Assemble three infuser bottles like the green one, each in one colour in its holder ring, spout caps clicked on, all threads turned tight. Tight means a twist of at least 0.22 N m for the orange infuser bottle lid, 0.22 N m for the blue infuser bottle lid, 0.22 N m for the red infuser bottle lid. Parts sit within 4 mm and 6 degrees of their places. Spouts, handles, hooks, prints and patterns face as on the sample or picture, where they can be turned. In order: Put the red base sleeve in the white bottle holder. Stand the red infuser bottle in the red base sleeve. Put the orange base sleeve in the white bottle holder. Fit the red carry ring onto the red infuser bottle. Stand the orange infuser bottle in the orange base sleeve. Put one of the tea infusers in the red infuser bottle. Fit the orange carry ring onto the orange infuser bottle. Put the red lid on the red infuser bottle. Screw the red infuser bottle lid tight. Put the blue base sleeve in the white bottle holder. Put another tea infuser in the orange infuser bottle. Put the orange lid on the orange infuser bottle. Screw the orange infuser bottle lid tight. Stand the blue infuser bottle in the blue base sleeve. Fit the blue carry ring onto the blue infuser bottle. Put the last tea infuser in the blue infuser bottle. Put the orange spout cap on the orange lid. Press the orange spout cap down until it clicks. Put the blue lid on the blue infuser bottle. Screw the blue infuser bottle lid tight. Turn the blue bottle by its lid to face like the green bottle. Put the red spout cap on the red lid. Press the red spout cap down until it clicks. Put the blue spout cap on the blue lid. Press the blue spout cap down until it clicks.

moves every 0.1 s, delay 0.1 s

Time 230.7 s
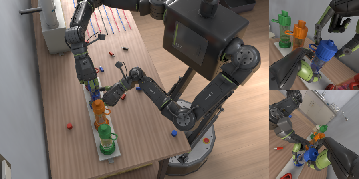C555 R455735426501600500545500411042t518517625i523574625m505574625r490542556l478541551e452692520 L455762424421557523528500596061t515491624i524415626m506415625r490460565l478460558e552737382

R502500500500460501500i499492499
R501499500500462501500
R501499500500475500500
hold
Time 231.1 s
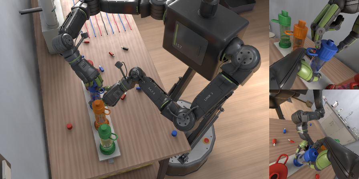C555 R455735426501600499586498449043t517517624i523574625m506574625r490542556l478541551e449694507 L455762424421557523528500596061t515491625i524415626m506415625r490460566l478461559e552737382

hold
R502499501500500501500t499516497
hold
hold
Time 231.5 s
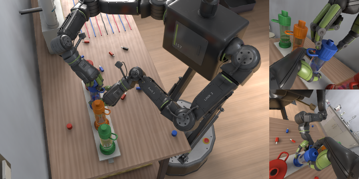C555 R455735426501600499588498452043t516517624i523574625m506575625r490542556l478541551e449694505 L455762424421557523528500596061t515491625i524415626m506415625r490460566l478461559e552737382

hold
R500499499500502500500
R500499499500503500500t500512498i500494499m500494499
R501500500500503500500t500504500i500498500m500498500
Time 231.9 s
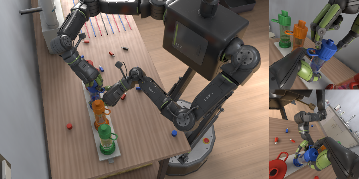C555 R455735426502600499587498451043t515517624i523574625m506575625r490542556l478541551e449694506 L455762424421557523528500596061t515491625i524415626m506415625r490460566l478461559e552737382

Rt500499500i500501500m500501500
Rt501497500i499504500m500503500
R501499500t501496500i499506500m500505500
Rt500493500i500508500m500508500r500500503l500499502
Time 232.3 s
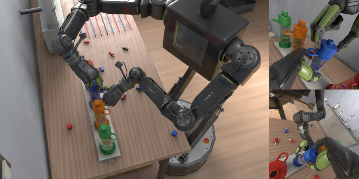C555 R455735426502600499586498449048t515514624i523577626m506577625r490542556l478541551e449694506 L455762424421557523528500596061t515491625i524415626m506415625r490460566l478461559e552737382

Rt500496500m500506500r500499504l501498505
Rr500498507l500499504
Rt500501500i500501500r500499504
R501497500r500501503l500500502 L503498500
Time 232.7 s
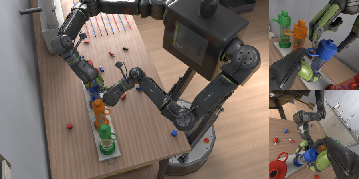C555 R455735426502600499586498449059t515509624i523584626m506583625r490541562l478540555e449694506 L455762424421557523528500596061t515491625i524415626m506415625r490460566l478461559e552737382

R501490500500502500500r500500502 L509494498
R501483499500504500500r500500502 L515489496500501500500
R497480494500506501500l501500502 L522484494500503499500
R491484488500508501500t500506500i500495500m500494500r500499502l501499503 L527482494499505497500t500495500i500505500m500506500e511491477
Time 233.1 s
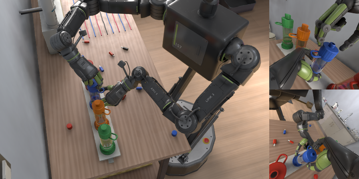C555 R454731426501600499584498446058t515510624i523584626m506584625r490541564l478540557e449693507 L460759423422558524529500596061t515491625i524415626m506415625r490460566l478461559e554738380

R483503480500511500500t500512500i500489500m500488500 L528483495498510495500t500489500i500511500m500512500
R477523474500513500500i500488500l500500501e499506481 L527486496497515493500t500489500i500511500m500512500
R474534473501513500500t500504500i500499500m500499500e500509478 L528489497497516493500t500499500i499501500m500501500
R475536473500513501500t500502500i500497500m500498500 L528490497496516493500t500494499i499503499m500503499r500500499
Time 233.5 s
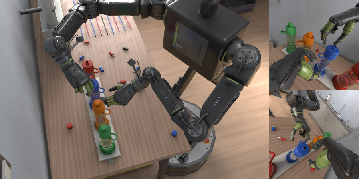C555 R446735416502600499573498432037t515521624i523573626m506573625r490540566l479539560e449693501 L472753421432565534545500589040t515481625i524425626m506427625r490460566l478461559e560732369

R477537474500514501500t500502499i500497499m500497499 L528491497495517493500t500497500i500504500m500502500r500500501
R478537476500514501500t500508499i500493499m500493499r500501498l501500498 L529491497495517493500i500505500
R478538476500514501500t500502500i500498500m500499500r500501500l501500500 L529493495495516494500t500497500i500502500r500500501e520476474
R479539477500513501500t500506499i500497500m500498500r500500499l500500499 L528494494495516494500t501491498i499504499m500505499r500500497l501500498
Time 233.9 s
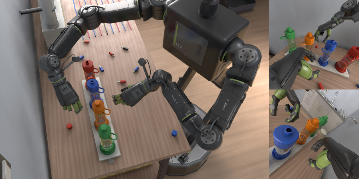C555 R435751405502600500558499418029t515525624i523570625m506569625r490541565l479539559e450699490 L485750420449574545566500575035t515478625i524428626m506428625r490460566l478461559e569725357

R482536480500511501500t500497501i500502501m500502501r500500501l500500501 L528495494494517494500t500499500i500501500m500501500r500500499l501500501
R487531485500510501500i500502500 L528496493494517495500t500502500i500499500m500499500
R492523490499508501500r500500501 L529497492493516495500r500500501
R496515495499505501500m500501500 L529497492493516496500r500500501
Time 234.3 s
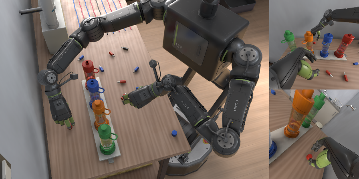C555 R428767397502600500543499410032t515524625i523571625m506571626r490541566l479539559e453706479 L497748417467581548582499557032t515476624i523429625m506429625r490460565l479461560e578714348

R499507499 L527498491493516496500e525474486
R501501500500501501500 L527500490493517496500e526474488
R501499500 L526501490492517497500e526477490
L526502489492516497500e524478493
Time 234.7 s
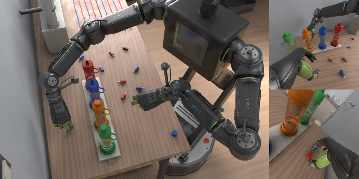C555 R427770396502600500540499408034t515523625i523572625m506572625r490540566l479539559e454709477 L510748413484588545594499535034t515478624i523428625m506428625r490460566l479461560e589704342

L526503488492516498500
L526504487492516499500
L525505486492516499500
L524506486492517499500
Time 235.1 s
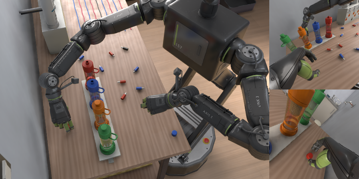C555 R427770396501600500540499408034t515523625i523572625m506572625r490540566l479539559e454708477 L522750407496593536599500511034t515478624i523428625m506428625r490460566l479461560e601695340

L523507486491517500500
L523508485491516500500
L522510485491516501500
L521511484492517502500
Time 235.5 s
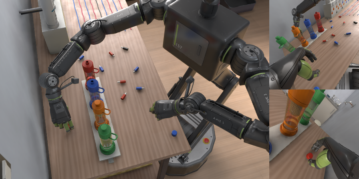C555 R427770396501600500540499408034t515523625i523572625m506572625r490540566l479539559e454708477 L532754400504597524599499487034t515478624i523428625m506428625r490460566l479461560e612690340

L520513484492517502500
Re501500499 L519515484492516502500e516495503
L518517485492516503500
L515518486492516503500
